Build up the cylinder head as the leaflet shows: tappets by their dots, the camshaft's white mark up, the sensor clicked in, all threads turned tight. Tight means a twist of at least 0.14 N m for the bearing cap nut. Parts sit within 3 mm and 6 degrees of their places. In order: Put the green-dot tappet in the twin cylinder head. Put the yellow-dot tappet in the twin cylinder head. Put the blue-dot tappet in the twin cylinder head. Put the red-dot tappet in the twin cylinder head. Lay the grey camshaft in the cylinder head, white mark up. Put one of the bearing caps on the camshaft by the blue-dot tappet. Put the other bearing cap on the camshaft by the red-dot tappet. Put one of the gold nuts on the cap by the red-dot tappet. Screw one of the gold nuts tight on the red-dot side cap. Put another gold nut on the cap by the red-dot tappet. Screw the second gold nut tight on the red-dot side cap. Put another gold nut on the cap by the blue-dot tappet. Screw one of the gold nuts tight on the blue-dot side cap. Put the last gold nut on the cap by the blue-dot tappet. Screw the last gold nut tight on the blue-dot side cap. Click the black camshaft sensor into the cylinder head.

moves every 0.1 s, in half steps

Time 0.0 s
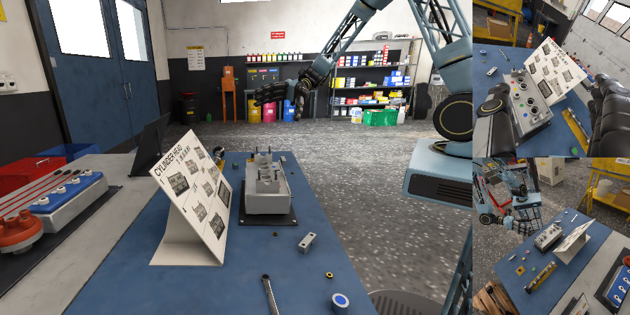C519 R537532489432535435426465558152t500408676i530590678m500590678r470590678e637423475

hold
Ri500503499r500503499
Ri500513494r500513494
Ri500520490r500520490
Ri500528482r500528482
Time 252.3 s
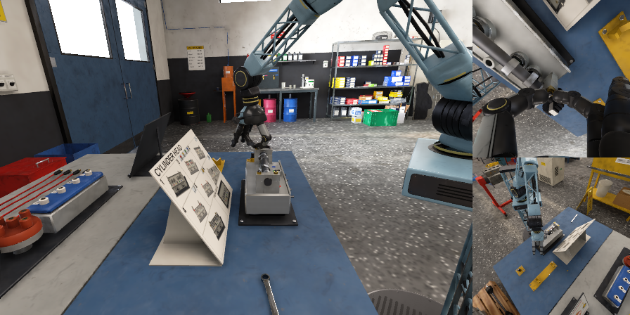C519 R517572490512599503436505577005t500484658i530614666m500512660r470616665e580439422

Rt500515491i500495504m500477484r500493505
Ri500495503r500492505
Ri500494504r500492505
Rm500476484r500492505
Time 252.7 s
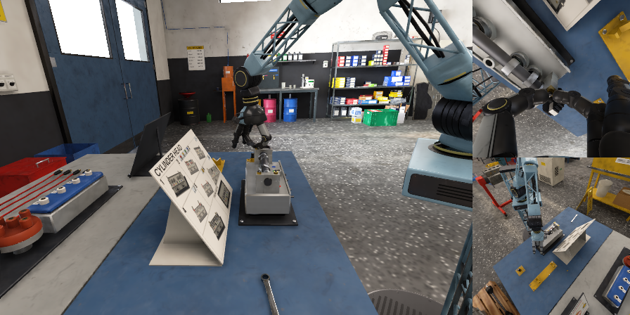C519 R517572490512599503436505577005t500484658i530608670m500512660r470607670e580439422

Ri500495503r500492505
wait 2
Ri500497501
hold
Ri500497502
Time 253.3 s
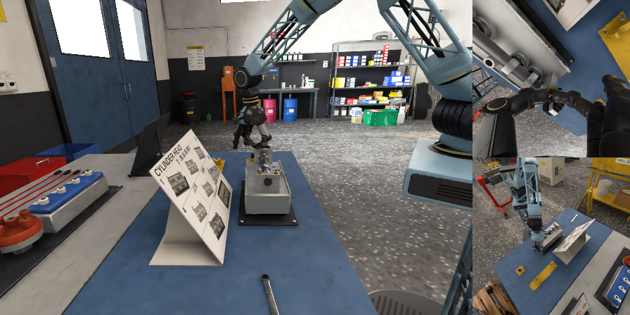C519 R517572490512599503436505577005t500484658i530602673m500512661r470600675e580439422

Ri500495502
hold
Ri500498501
Ri500497501
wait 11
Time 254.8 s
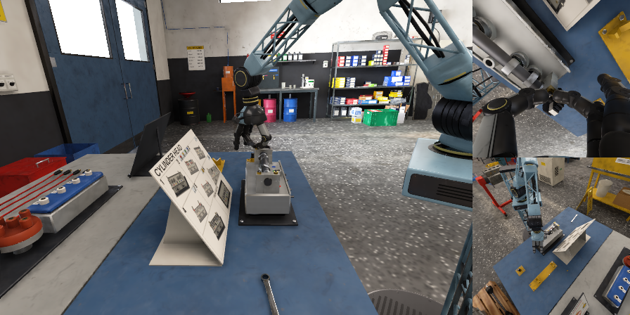C519 R517572490512599503436505577005t500484658i530594676m500512661r470600675e580439422

R501502502500504500500
R501502502503530500500e488510482
R501502502507562502500
R503502500510580502500
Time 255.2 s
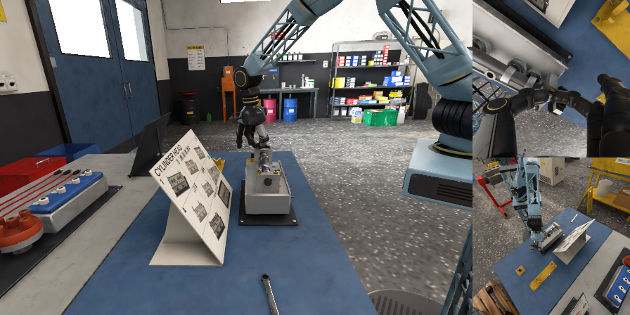C519 R517572490512599503459502591005t500484658i530594676m500512661r470600675e578441419

R503504500510584502500
R501504502511584501500
R503504500511584501500e476528458
R502504499511584501500
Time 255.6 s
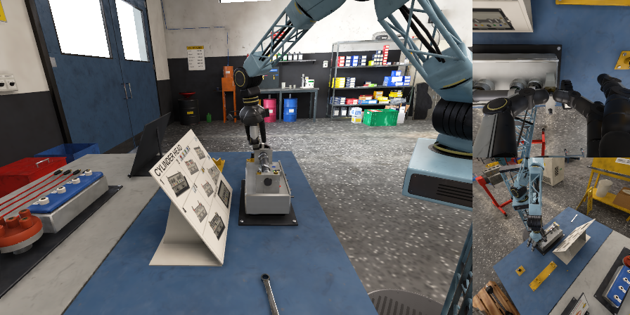C519 R517572490512599503517495598005t500484658i530594676m500513661r470600675e574445412

R502504499510586502500
R503504500510586502500
R502504499510582502500e476534460
R500504500508556501500t500514492m500474482
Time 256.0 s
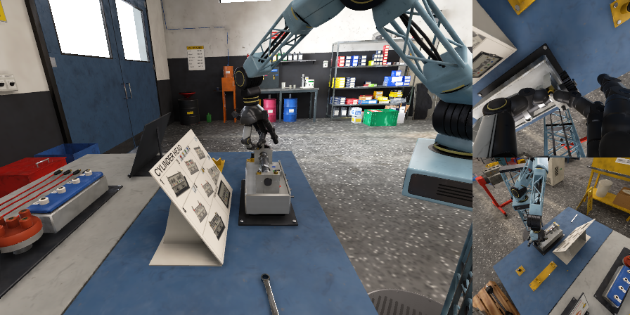C519 R518572490512599503567490573007t500484658i530594676m500513662r470600675e570450405

hold
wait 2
Rt500508495m500484490
Rt500501499m500498499
Rt500499500m500501500
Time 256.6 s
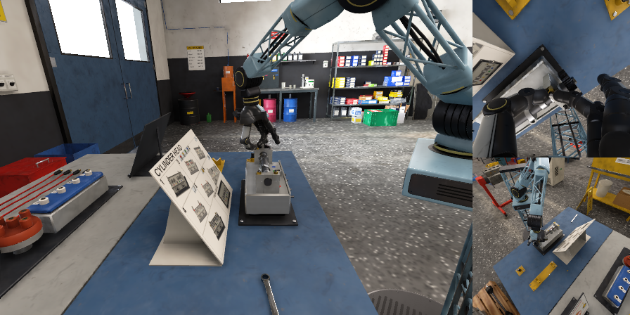C519 R518572490512599503571489570007t500483658i530594676m500513662r470600675e569452403

R500502500t500499500
Rt500498500m500501500
Rt500498500m500502500
Rt500495500m500506500
Rt500493500i500514492m500509499r500512493
Rt500493500i500520489r500518488
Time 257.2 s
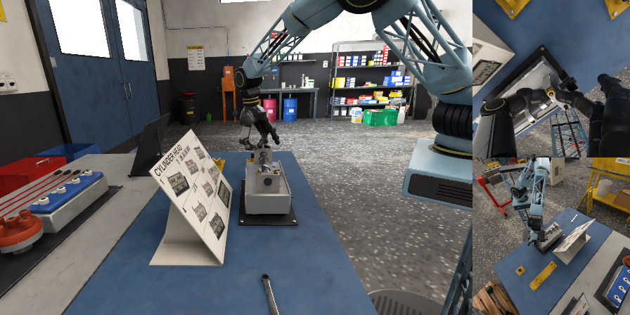C519 R518573490512599503571489570016t500479658i530596675m500519661r470602674e569452403

Rt500496500i500520488m500504499r500517488
Ri500514490r500513490
Ri500512491r500509492
Rr500506494
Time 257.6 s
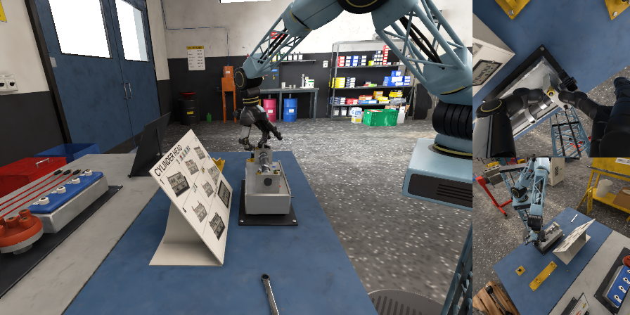C519 R518573490512599503571489570024t500475658i530618662m500523660r470621661e569452403

R500498500i500506495r500504497
R500494500
R501490502
R501490502
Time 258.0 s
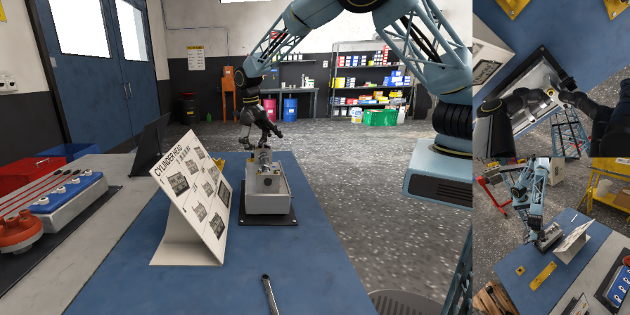C519 R518572490512599503571489570025t500475658i530624657m500523660r470625657e569452403

R500492500
hold
hold
hold
R500498500
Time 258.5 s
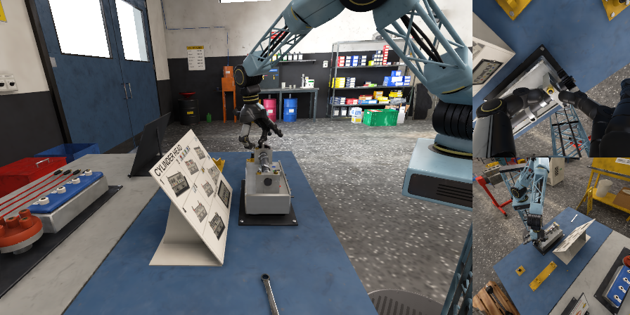C519 R518571490512599503571489570025t500475658i530624657m500523660r470624657e570451403

R502492499e498492501
R502482499e498484501
R501474502e498474501
R501466502e500468503
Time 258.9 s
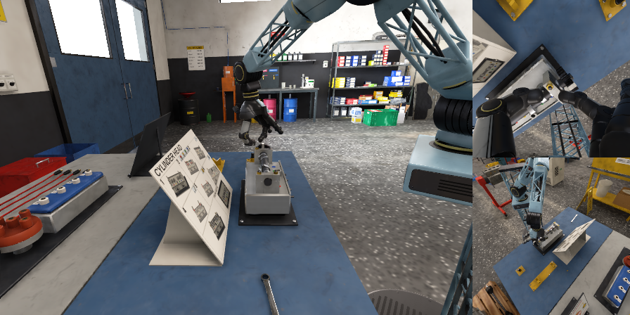C519 R518567490512599503571489570025t500475658i530624657m500523660r470624657e570448403

R500458500e501460502
R500450500e503454500
R500444500e503452500
R500450500e501454502
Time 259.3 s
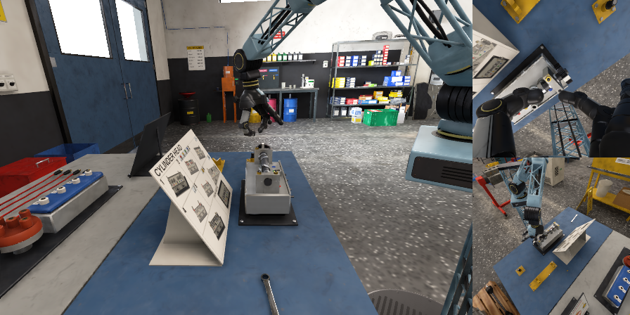C519 R518556490512599503571489570025t500475658i530624657m500523660r470624657e570439403

R500456500e498458501
R500460500e498458501
R500456500e498458501
R503458500e498458501
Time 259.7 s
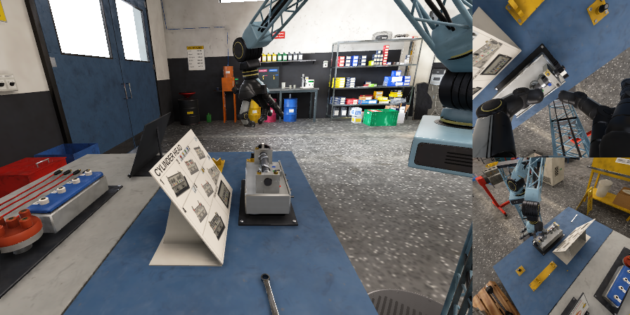C519 R518547490512599503571489570025t500475658i530624657m500523660r470624657e571430403

R501456502e498458501
R500458500e498458501
R500454500e500456500
R502456499e498456501
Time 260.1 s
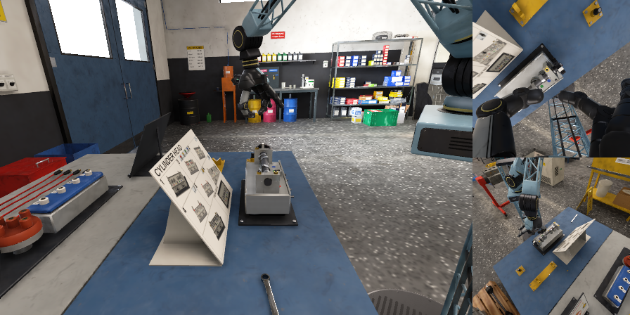C519 R518538490512599503571489570025t500475658i530624657m500523660r470624657e571421403

R500454500e498456501
R500458500e498456501
R500454500e498456501
R501452502e500454503
